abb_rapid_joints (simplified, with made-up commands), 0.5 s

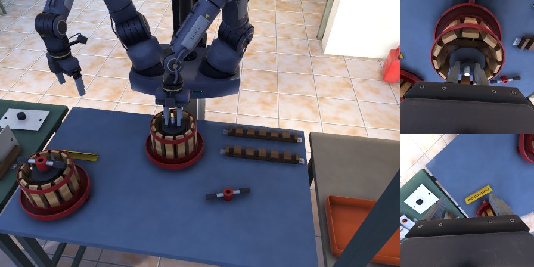R joints -12 4 -35 113 -19 58 21, 343 -372 248, 0 0 -100, 56 83 0, 100. L joints -36 42 1 112 -43 35 67, 399 -16 150, 21 -2 -98, 10 100 1, 32. Torso joints 571. Base. Camera 1242 119 931, -71 -3 -70, -5 100 0
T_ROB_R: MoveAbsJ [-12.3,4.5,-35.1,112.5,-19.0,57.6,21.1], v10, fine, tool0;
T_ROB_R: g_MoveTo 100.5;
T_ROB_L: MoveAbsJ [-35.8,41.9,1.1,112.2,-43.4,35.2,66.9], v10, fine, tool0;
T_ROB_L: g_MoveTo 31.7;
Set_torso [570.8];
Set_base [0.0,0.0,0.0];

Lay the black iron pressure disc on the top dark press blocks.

T_ROB_L: MoveAbsJ [-35.9,42.2,0.9,112.1,-43.5,34.9,67.1], v10, fine, tool0;
T_ROB_L: g_MoveTo 43.7;
Set_base [0.0,0.2,0.0];
